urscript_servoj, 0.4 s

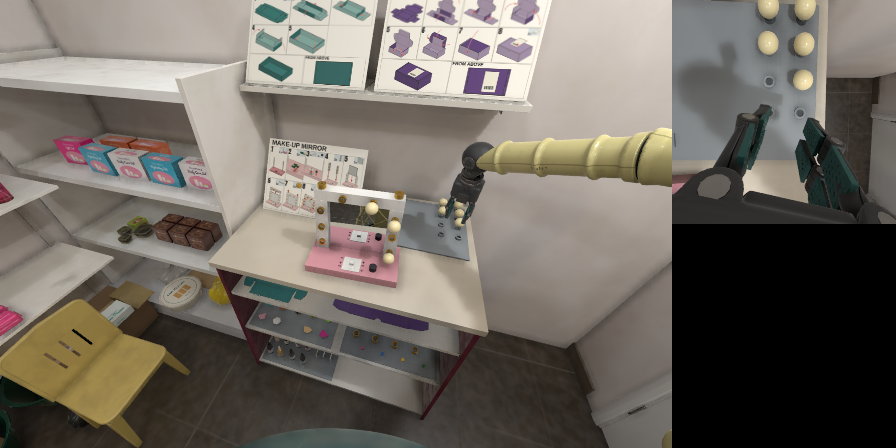R joints 118 42 44 85 103 61 65, 889 -379 132, 19 -8 -98, -50 -86 -2, 43. Torso joints 676. Base. Camera 136 4 676, 78 4 -63, 5 -100 0
servoj([2.0545, 0.7384, 0.7758, 1.4841, 1.8006, 1.0619, 1.1314])
rq_move(157)
set_torso([0.676])
set_base([0.000, 0.000, 0.0000])

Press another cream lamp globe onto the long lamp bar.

servoj([1.8375, 0.6333, 0.8833, 1.0189, 2.0801, 1.2812, 0.7656])
set_base([0.000, 0.000, -0.0002])
